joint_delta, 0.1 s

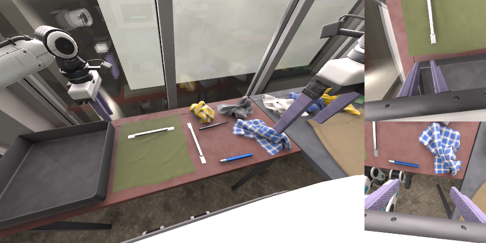R joints 29 110 -8 127 -62 97 -148, 277 -390 1024, 0 0 -100, 0 -100 0, 128. L joints 91 32 -83 79 88 -96 -44, 550 187 925, 3 0 -100, -100 0 -3, 27. Torso joints 312. Base. Head -14 49. Camera 146 -19 1278, 64 -16 -75, -25 -97 0

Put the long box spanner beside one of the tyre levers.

L499524505454492497429500 B500500500
